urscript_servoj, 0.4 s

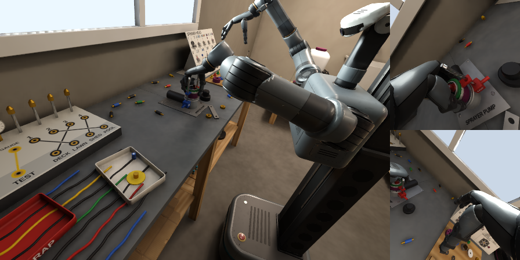R joints 49 101 -8 94 -82 92 -164, 480 -356 294, 0 0 -100, 100 0 0, 96, tips 17 -13 122, 29 106 123, 6 107 125, -18 107 121. L joints 103 37 -85 101 67 -78 79, 591 -76 83, 2 14 -99, -99 15 0, 50, tips 17 -9 124, 26 -75 125, 6 -76 125, -13 -41 59. Torso joints 498. Base. Camera 364 735 442, 18 -80 -57, -94 -30 13
servoj([0.8578, 1.7675, -0.1368, 1.6353, -1.4304, 1.6113, -2.8673]) # right
rq_move(0) # right
set_thumb([0.017, -0.013, 0.122]) # right
set_index([0.029, 0.106, 0.123]) # right
set_middle([0.006, 0.107, 0.125]) # right
set_ring([-0.018, 0.107, 0.121]) # right
servoj([1.7919, 0.6387, -1.4877, 1.7602, 1.1771, -1.3629, 1.3789]) # left
rq_move(122) # left
set_thumb([0.017, -0.009, 0.124]) # left
set_index([0.026, -0.075, 0.125]) # left
set_middle([0.006, -0.076, 0.125]) # left
set_ring([-0.013, -0.041, 0.059]) # left
set_torso([0.498])
set_base([0.000, 0.000, 0.0000])

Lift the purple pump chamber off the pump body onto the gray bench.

servoj([0.8541, 1.7707, -0.1336, 1.6367, -1.4276, 1.6099, -2.8669]) # right
servoj([1.8725, 0.6579, -1.4223, 1.7191, 1.2831, -1.4196, 1.3031]) # left
rq_move(161) # left
set_thumb([0.018, -0.027, 0.122]) # left
set_index([0.025, -0.062, 0.123]) # left
set_middle([0.006, -0.065, 0.122]) # left
set_ring([-0.013, -0.042, 0.057]) # left
set_base([0.000, 0.000, 0.0006])
